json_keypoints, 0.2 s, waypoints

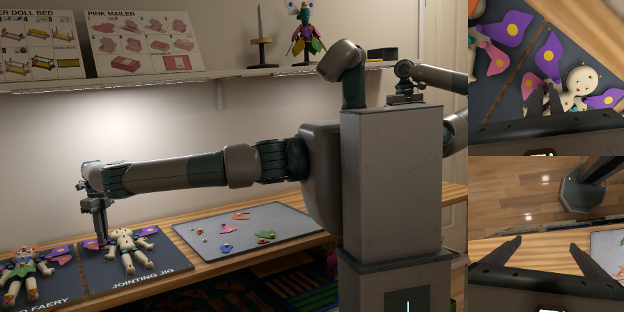R 419 -404 1112, 0 0 -100, 0 100 0, 128. L 517 774 838, 0 -1 -100, 85 -53 0, 14. Base. Camera -920 519 1356, 97 -18 -18, -19 -98 -8
{"right": {"points": [419.7, -403.9, 1231.6, 419.4, -477.9, 1111.6, 419.5, -329.9, 1111.6]}, "left": {"points": [516.4, 774.4, 957.5, 531.0, 764.9, 837.6, 502.4, 782.6, 837.5]}, "base": [0.0, 0.0, 0.000]}

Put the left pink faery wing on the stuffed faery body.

{"right": {"points": [419.4, -404.0, 1231.8, 419.1, -477.8, 1111.7, 419.2, -329.8, 1111.9]}, "left": {"points": [519.4, 776.5, 949.0, 533.0, 767.7, 829.0, 504.9, 785.4, 829.1]}}
